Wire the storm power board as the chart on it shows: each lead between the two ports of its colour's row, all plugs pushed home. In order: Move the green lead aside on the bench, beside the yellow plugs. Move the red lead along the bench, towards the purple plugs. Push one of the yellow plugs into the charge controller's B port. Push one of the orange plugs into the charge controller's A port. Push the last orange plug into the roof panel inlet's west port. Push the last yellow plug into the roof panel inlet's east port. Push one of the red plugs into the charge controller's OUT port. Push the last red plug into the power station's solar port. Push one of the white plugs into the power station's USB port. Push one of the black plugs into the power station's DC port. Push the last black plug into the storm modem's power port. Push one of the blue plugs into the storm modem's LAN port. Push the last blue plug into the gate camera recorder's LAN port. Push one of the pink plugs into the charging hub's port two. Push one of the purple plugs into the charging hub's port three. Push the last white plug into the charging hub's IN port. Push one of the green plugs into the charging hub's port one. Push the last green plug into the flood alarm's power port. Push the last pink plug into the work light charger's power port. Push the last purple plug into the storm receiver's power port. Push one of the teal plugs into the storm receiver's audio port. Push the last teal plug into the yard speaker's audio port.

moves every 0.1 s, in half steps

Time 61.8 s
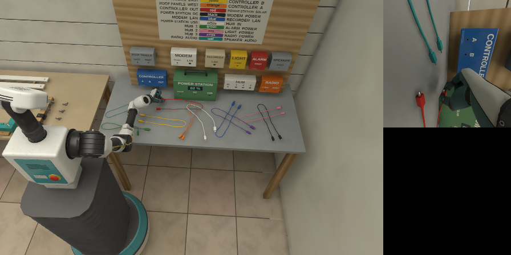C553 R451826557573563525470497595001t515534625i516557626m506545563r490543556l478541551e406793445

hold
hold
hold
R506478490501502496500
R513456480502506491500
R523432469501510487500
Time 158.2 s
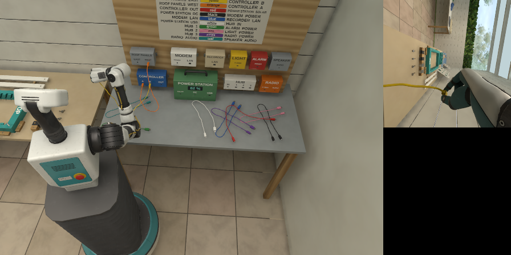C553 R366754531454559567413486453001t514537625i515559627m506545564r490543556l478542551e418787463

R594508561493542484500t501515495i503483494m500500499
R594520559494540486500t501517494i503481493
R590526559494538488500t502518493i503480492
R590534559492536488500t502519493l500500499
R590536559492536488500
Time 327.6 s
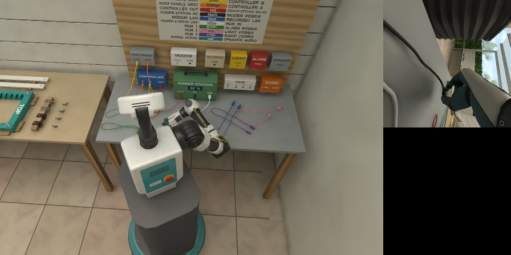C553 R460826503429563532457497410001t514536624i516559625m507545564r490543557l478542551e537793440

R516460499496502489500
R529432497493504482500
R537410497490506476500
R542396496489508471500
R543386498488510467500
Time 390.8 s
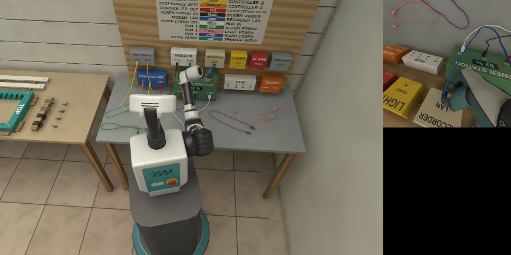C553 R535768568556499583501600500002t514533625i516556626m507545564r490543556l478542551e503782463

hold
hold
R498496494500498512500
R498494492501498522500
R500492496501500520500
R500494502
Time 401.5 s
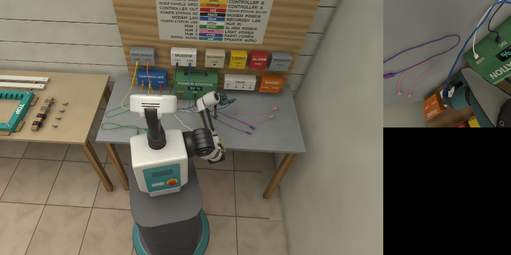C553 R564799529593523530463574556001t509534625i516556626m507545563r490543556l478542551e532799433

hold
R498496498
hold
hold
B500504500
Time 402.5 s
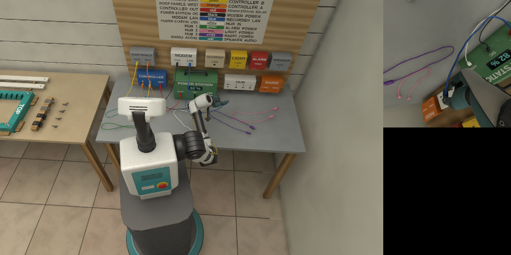C553 R550799524593523530463574556001t509534625i516556626m507545563r490543556l478542551e518800428

B491559500
B491559500
B492554500
B493546500
B494535500
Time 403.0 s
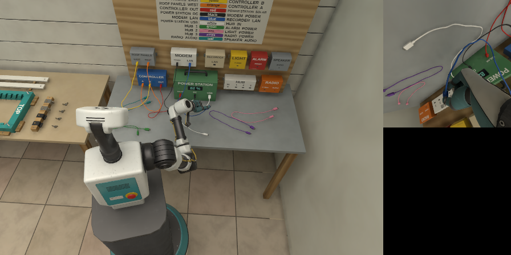C553 R522799514593523530464574556001t509534625i516556626m507545563r490543556l478542551e492799418

B496523500
hold
hold
hold
hold
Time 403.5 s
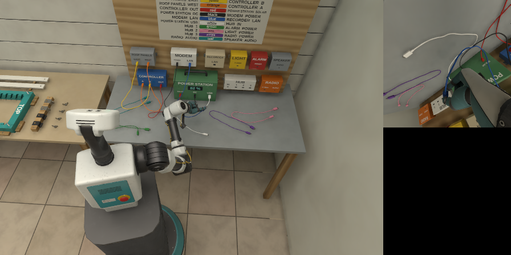C553 R518800512593523530463574556001t509534625i516556626m507545563r490543556l478542551e487799416

hold
hold
hold
hold
hold
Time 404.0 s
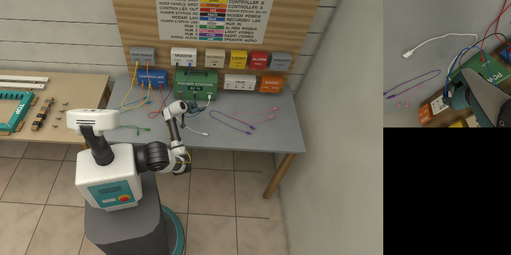C553 R518799512593523530463574556001t509534625i516556626m507545563r490543556l478542551e487799416

hold
hold
R492502492506510506500
R486510486512520514500
R481522483519530521500
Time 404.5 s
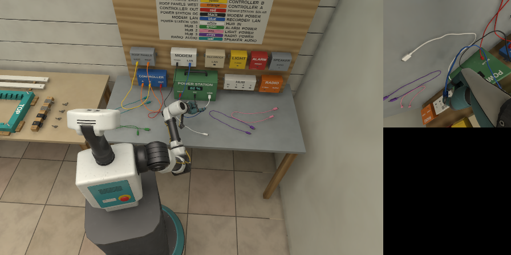C553 R517800511593526525464571561001t509534625i516556626m507545563r490543556l478542551e485800416

R481530483523536525500
R479540483525542527500
R477546483525544529500
R476552485527544529500
R482556489527544529500
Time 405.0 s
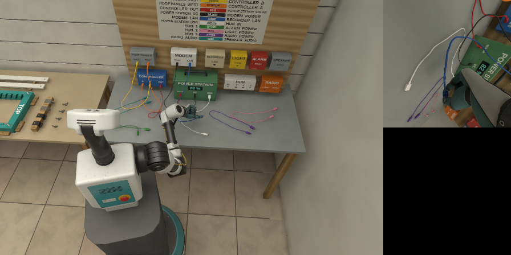C553 R512811506590543502474551582001t509534625i516556626m507545563r490543556l478542551e480802414

R508562494525540525500
R538564497521536521500
R566556500514522514500
R578542504i502488496
R572528504t502513496i503486495
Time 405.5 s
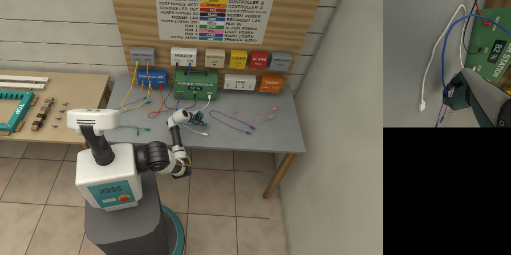C553 R522828505579559487492532594001t509534625i516556626m507545563r490543556l478542551e488801412

R554516502t502515495i503484494
R538512501t502517495i503482493
R532508501t504511497i501489496
R520504499t506509498
Ri500491497
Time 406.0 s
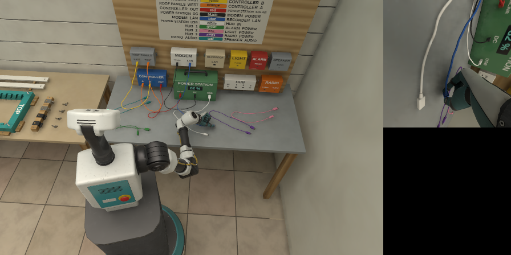C553 R532832506579559487492532594000t506535624i517555626m507545563r490543556l478542551e495798411

Rt506510498
hold
hold
hold
R498496498500502502500t503508498i501492497r500500501
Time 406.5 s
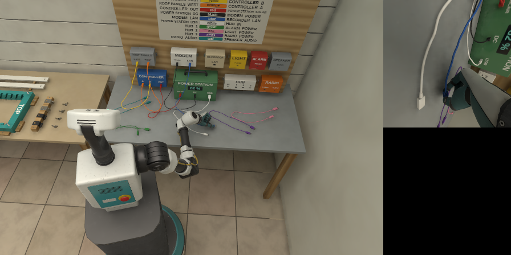C553 R532832506579559487491532594001t508534624i517556626m507545563r490543556l478542551e495798411

Rt501503499i500497499r500499500
R498494500t500499500i500501500r500500499
R498494500502500500500t500497500i500503500r500500499
R498488498514500500500t500495500i500505500
R498482494526500501500t504489500i499513499m500498503r500500503l500499504
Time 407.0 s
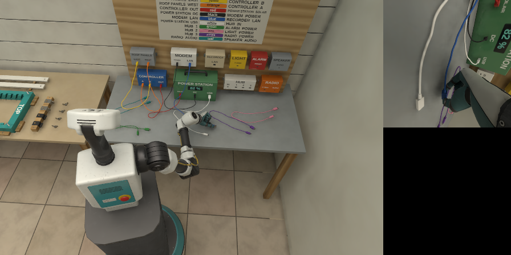C553 R532831506579561490492526596007t507530624i517560626m507545563r490543556l478542551e496798411

R500478492532500503500t506492500i499510499m500498505r500499504l500499503
R500478492532500503500t506497500i499506499m500499507r500498507l501498506
R500478494532500503500t504502500m500500506r500499504l501499503
R500478496532500505500i499499500m499501506r500500503l500500503
R500478498520500515500m499501503r500500502l500500502
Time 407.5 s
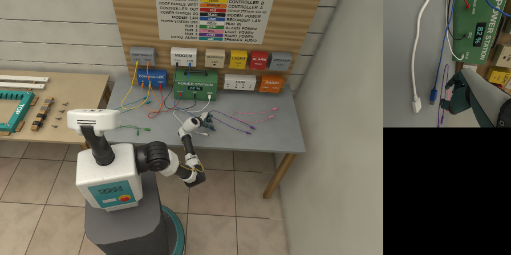C553 R532826505576565507492499600014t514526625i515568625m506543572r490542563l478540557e503797400

R502478498507500526500m500500502r500500502l501499502
R504476500499500532500m500500501l501499502
R504476500497500534500r500500501
R504476500495498536500m500500501r500499501
R502476500497498534500
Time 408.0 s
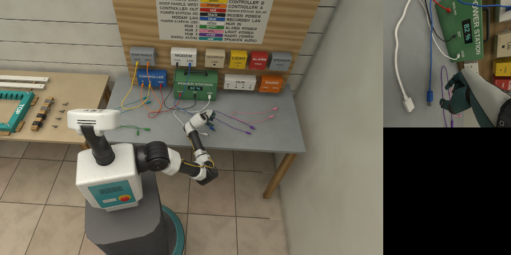C553 R533822505555583507492497600014t515526625i515568625m506543574r490541565l479539559e517788399

R500484498497500522500r500499501
hold
hold
hold
hold
hold
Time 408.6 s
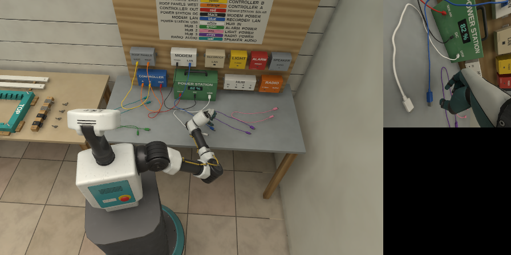C553 R533821505549587506492498600014t515526625i515568625m506543574r490540566l479539559e523783399

hold
hold
R498498502
hold
hold
hold
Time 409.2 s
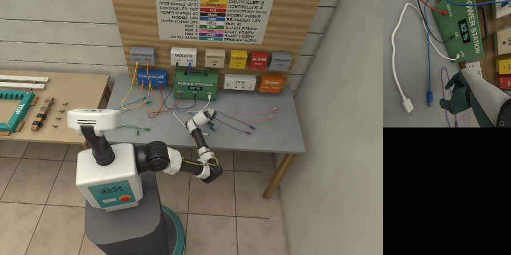C553 R533821506549587506492498600014t515526625i515568625m506543574r490540566l479539559e522783400

R498498498500514496500t500497500i500503500
R498502498500528492500
R498504498498536490500
R498504498496536488500
R498504498496538488500
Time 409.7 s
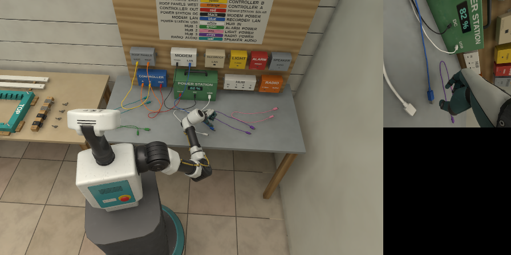C553 R533822505555583491516499599018t514523625i515570625m506543574r490540566l479539559e511791405

R498506498498538490500
R498504498498536490500
R498504498498536488500
R498504498496536488500
R500504498496536490500
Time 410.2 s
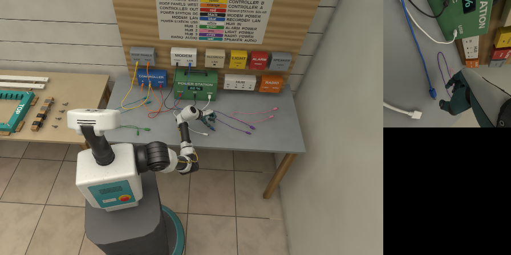C553 R533824504556579474544499590018t514523625i515570625m506543574r490540566l479539559e495796416

R500504498498536490500
R500506498498534488500
R498514500494522486500
R498520502489510482500
R498526502485502482500
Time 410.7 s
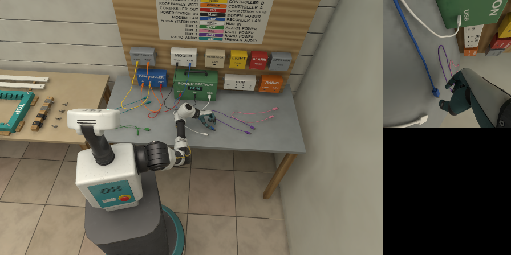C553 R533828504557569456563497578018t514523625i515570625m506543574r490540566l479539559e485795426

R498528502485500482500
R500522502
R500516502
R504504504
R506498504
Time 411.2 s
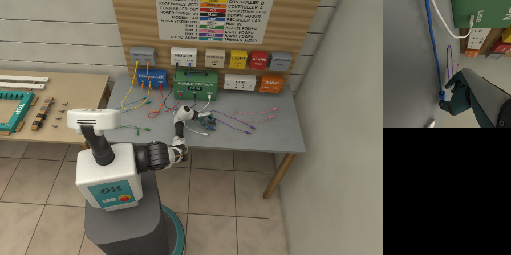C553 R534832505561563453563497578018t514523625i515570625m506543574r490540566l479539559e481794429

R506492506
R504492506
R504490506
R504490504
R504490502
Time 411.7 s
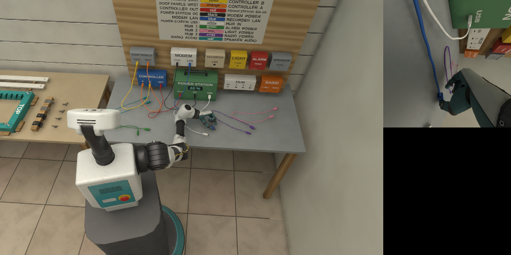C553 R536831506561563453563497578018t514523625i515570625m506543574r490540566l479539559e482792431

R504490504
R504490504
R504490506
R504490506
R504490506
